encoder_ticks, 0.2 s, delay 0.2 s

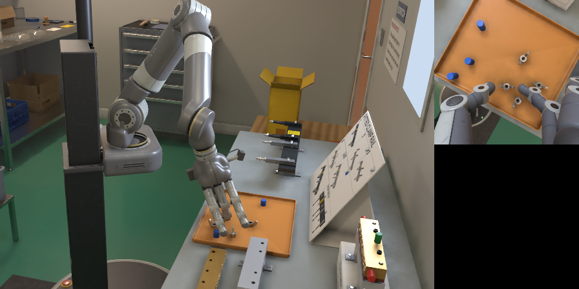R joints 19 29 -66 121 38 68 -43, 264 -430 49, 32 -2 -95, -7 -100 0, 47, tips 0 -36 176, 30 123 159, 0 34 178, -30 122 159. Torso joints 673. Base. Camera -148 -1534 730, 30 87 -38, 95 -31 5
2262,2382,1292,3423,2479,2819,1563,47,0,-36,176,30,123,159,0,34,178,-30,122,159,673,0,0,2048

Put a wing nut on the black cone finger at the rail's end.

2284,2402,1318,3433,2516,2801,1541,47,0,-36,176,30,125,157,0,34,178,-30,125,157,673,0,0,2048
